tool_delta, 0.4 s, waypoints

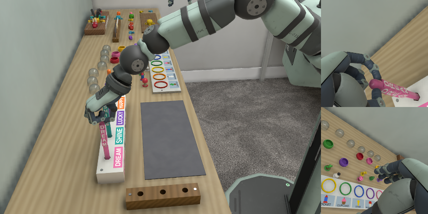R 83 269 1216, 0 100 0, -89 0 46, 81, tips 13 -10 103, 18 89 104, 3 90 105, -11 90 102. L -162 435 593, 0 100 0, 95 0 30, 2, tips 9 -28 90, 21 -48 92, 6 -37 60, -8 -35 54. Base. Camera 600, -1 54 84, 100 1 0

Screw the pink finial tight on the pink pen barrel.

R501500500500500498500 L500500500500500501503t495502500i504497500m500500499r500500500 B500500499
